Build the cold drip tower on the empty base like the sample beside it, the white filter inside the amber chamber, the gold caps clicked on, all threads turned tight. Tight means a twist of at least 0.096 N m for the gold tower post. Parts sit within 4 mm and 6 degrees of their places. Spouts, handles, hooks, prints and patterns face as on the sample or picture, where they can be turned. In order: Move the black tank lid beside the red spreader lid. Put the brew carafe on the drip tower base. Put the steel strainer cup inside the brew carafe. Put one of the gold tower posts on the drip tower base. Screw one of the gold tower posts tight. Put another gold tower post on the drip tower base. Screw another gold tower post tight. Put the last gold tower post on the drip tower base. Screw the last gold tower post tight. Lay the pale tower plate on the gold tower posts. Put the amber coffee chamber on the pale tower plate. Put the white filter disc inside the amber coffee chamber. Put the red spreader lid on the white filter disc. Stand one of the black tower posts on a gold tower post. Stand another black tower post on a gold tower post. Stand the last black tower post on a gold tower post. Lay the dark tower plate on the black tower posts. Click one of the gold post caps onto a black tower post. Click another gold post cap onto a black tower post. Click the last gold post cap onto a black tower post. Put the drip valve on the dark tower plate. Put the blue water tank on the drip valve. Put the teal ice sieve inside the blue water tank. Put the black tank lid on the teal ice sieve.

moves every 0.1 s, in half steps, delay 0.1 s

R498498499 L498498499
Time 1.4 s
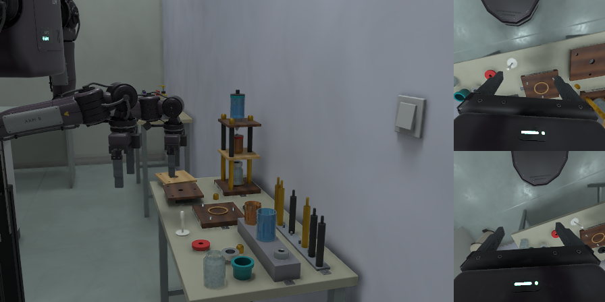C513 R435584518500600500502500600110e349548500 L458601600500600500502500600110e367549608

R497500496500500496500 L500496496500500496500
R498502495499500488500 L504490493500500491500
R497504487499500479500 L508482484499500479500
R497504480499500468500 L517472475499500468500
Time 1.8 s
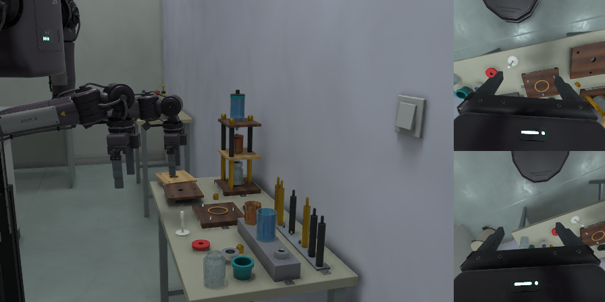C513 R436585517508600499502500600110e345547495 L459599598508600500503500600110e365549609

R497502480500500462500 L519468472499500463500
R497502485500500466500 L519466472500500462500
R500504487500500470500 L521466473500500462500
R502502492499498475500 L524466472499500463500
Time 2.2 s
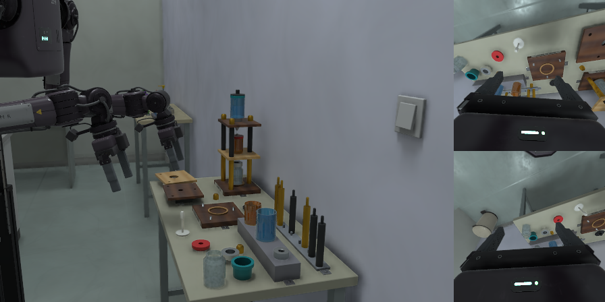C513 R435586513534594498503501600110e342540465 L464592592536593499502500600110e357548615

R501502494501498480500 L524466472499500463500
R497502494501500489500 L518470478499500468500
R495500497 L509478487498500478500
L501488494499500488500
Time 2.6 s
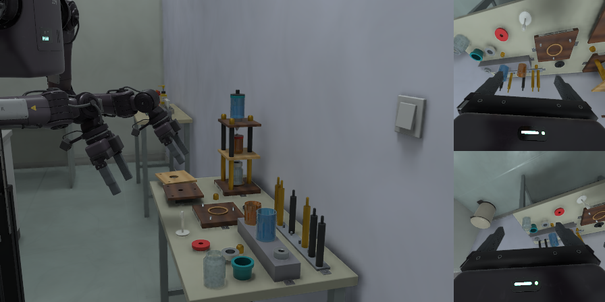C513 R435586512542591499502500600110e349531448 L468586587556583499502500600110e356546626

hold
hold
hold
Le503498506
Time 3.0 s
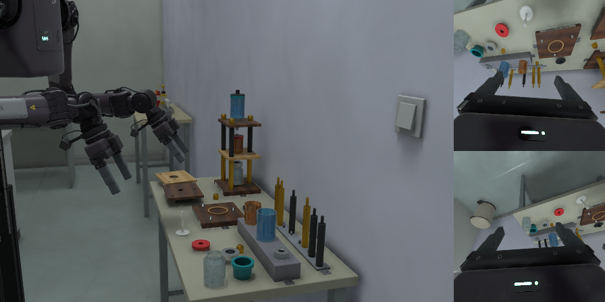C513 R435586512542591499502500600110e348531449 L468586586557582499502500600110e356546627

Le515492532
L497498501e528486555
Le534482560
Le535478554
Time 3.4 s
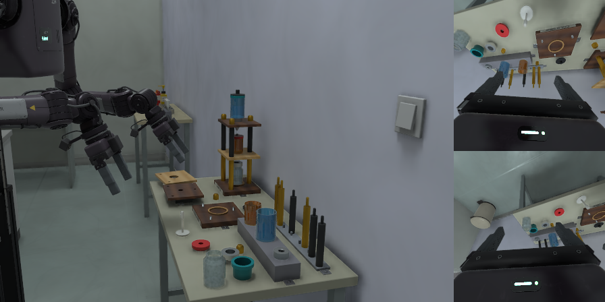C513 R435586512542591499502500600110e348531449 L468585586558582499502500600110e362543637

Le535476550
Le537476546
Le539474543
Le541472539
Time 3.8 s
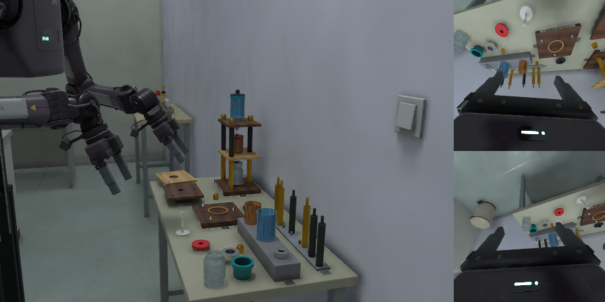C513 R435586512542591499502500600110e348531449 L468586586558582499502500600110e370537648

Le542470535
Le546470533
Le548468529
Le548466525
